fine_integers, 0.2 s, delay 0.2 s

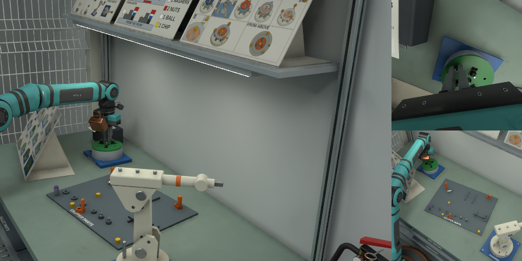R 883 7 77, 0 0 -100, 27 -96 0, 9. Base. Camera -455 -1405 797, 78 54 -33, 58 -81 4
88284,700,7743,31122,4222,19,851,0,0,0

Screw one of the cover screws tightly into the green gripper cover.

88288,680,7803,31175,3815,3,0,10,10,1
